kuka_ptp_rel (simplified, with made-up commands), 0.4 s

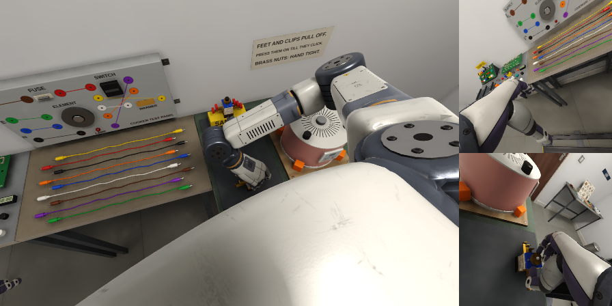R joints 55 45 -100 109 71 -99 -150, 305 -258 850, 0 0 -100, -74 -67 0, 17, tips 17 24 106, 17 70 108, 6 43 74, -10 40 66, -22 39 59. L joints 45 97 -98 133 -1 -36 90, 319 379 932, 0 0 -100, -100 0 0, 96, tips 15 12 123, 21 -106 124, 4 -106 125, -13 -107 122, -28 -104 102. Torso joints 829. Base. Head -34 60. Camera 105 -37 1523, 41 -28 -87, -56 -83 0

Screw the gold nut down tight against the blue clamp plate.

R: PTP_REL {A1 0.02, A2 0.02, A3 0.02, A4 -0.04, A5 0.03, A6 -0.03, A7 -0.07}
R: GRIP(0.0)
R: SET_thumb({thumb_x 1.1, thumb_y 14.4, thumb_z -4.5})
R: SET_index({index_x 2.5, index_y -15.4, index_z -5.4})
R: SET_middle({middle_x 0.0, middle_y -0.1, middle_z -2.7})
R: SET_ring({ring_x 0.0, ring_y 0.0, ring_z -2.9})
R: SET_little({little_x 0.5, little_y 0.1, little_z -1.2})
L: PTP_REL {A1 0.00, A2 -0.05, A3 0.05, A4 -0.10, A5 0.14, A6 0.06, A7 -0.09}
